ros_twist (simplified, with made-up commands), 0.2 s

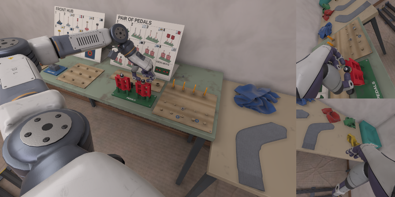R 425 -441 254, 0 0 -100, 100 0 0, 96, tips 15 -12 123, 21 106 124, 4 106 125, -13 107 122, -28 104 102. L 442 457 109, 0 0 -100, -57 82 0, 13, tips 17 -27 106, 17 -67 108, 6 -44 72, -9 -41 61, -22 -40 55. Base. Head 47 46. Camera 105 59 533, 47 51 -72, 74 -68 0

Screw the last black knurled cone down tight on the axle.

right_twist: {linear: {x: 0.000, y: 0.000, z: 0.000}, angular: {x: 0.00, y: 0.00, z: 0.00}}
right_gripper: {position: 0.096}
right_thumb: {thumb_x: 0.000, thumb_y: 0.000, thumb_z: 0.000}
right_index: {index_x: 0.000, index_y: 0.000, index_z: 0.000}
right_middle: {middle_x: 0.000, middle_y: 0.000, middle_z: 0.000}
right_ring: {ring_x: 0.000, ring_y: 0.000, ring_z: 0.000}
right_little: {little_x: 0.000, little_y: 0.000, little_z: 0.000}
left_twist: {linear: {x: -0.003, y: 0.001, z: -0.006}, angular: {x: 0.00, y: 0.00, z: 1.65}}
left_gripper: {position: 0.013}
left_thumb: {thumb_x: 0.000, thumb_y: 0.000, thumb_z: 0.000}
left_index: {index_x: 0.000, index_y: 0.000, index_z: 0.000}
left_middle: {middle_x: 0.000, middle_y: 0.000, middle_z: 0.000}
left_ring: {ring_x: 0.000, ring_y: 0.001, ring_z: 0.005}
left_little: {little_x: -0.002, little_y: -0.001, little_z: 0.008}
cmd_vel: {linear: {x: 0.000, y: 0.000}, angular: {z: 0.00}}
head: {pan: 0.00, tilt: 0.00}
